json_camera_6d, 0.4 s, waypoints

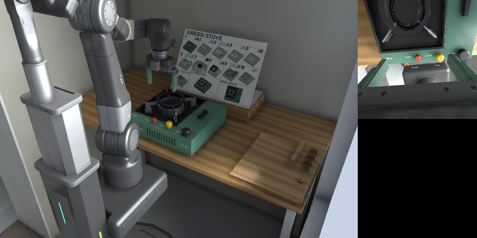R -68 -138 1291, 1 84 55, 84 29 -47, 110. Base. Camera 829, -1 -84 -55
{"arm": {"position": [-0.068, -0.138, 1.291], "rotation": [0.550, -0.460, 0.697, 0.835, 0.294, -0.465], "gripper": 0.110}, "base": [0.000, 0.000, 0.000]}

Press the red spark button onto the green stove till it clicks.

{"done": true}
